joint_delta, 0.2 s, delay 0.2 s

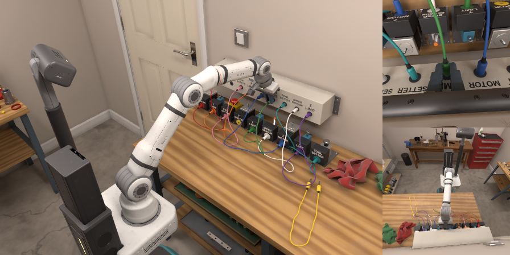R joints 11 40 61 4 59 -10, 783 -121 198, 36 -1 -93, 3 100 0, 12. Torso joints 382. Base. Camera -434 -910 1110, 54 60 -59, 69 -71 -9

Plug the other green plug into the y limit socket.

R499526459500509502488 B500500500
